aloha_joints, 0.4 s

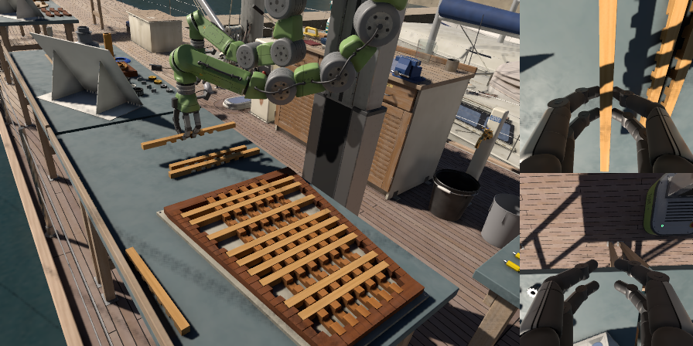R joints 72 -11 72 50 122 145 -40, 215 -608 85, 0 0 -100, 0 100 0, 23, tips 18 -19 146, 18 19 146, -18 19 146, -18 -19 146. L joints -42 29 29 49 130 135 84, 487 -171 63, 0 0 -100, -4 100 0, 11, tips 18 13 146, 18 -14 146, -18 -14 146, -18 13 145. Torso joints 737. Base. Camera 992 885 633, -53 -67 -52, -81 58 7
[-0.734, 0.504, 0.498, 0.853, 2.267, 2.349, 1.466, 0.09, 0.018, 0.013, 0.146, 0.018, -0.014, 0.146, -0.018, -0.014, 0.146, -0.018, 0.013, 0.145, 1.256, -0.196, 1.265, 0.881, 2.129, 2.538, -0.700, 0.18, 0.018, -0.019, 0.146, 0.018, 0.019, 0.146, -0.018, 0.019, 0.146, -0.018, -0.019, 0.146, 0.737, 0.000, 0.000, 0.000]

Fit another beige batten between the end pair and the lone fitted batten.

[-0.600, 0.255, 0.749, 0.930, 2.091, 2.544, 1.168, 0.00, 0.018, -0.013, 0.131, 0.018, 0.022, 0.123, -0.018, 0.022, 0.123, -0.018, -0.022, 0.124, 1.257, -0.194, 1.263, 0.880, 2.130, 2.537, -0.699, 0.18, 0.018, -0.019, 0.147, 0.018, 0.019, 0.147, -0.018, 0.019, 0.147, -0.018, -0.019, 0.147, 0.737, 0.000, 0.000, 0.000]
